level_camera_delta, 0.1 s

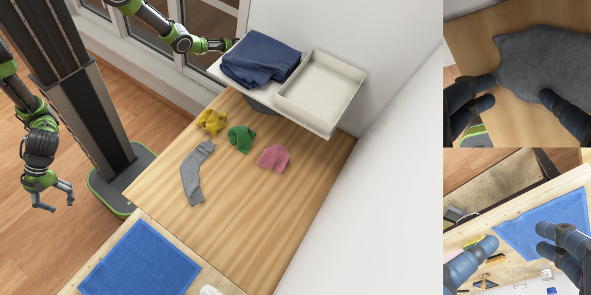R -485 914 319, 24 91 -34, 86 -4 51, 37, tips 0 -27 146, 12 27 146, -12 27 146. L 169 1213 1179, 8 100 5, 53 0 -85, 44, tips 0 31 146, 12 -30 147, -12 -30 147. Base. Camera 1241, 4 85 52, 100 -5 0

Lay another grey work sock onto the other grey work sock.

R500500500t500500500i500500500m500500500 L510502495500500500501t500499500i500500500m500500500 B500500500
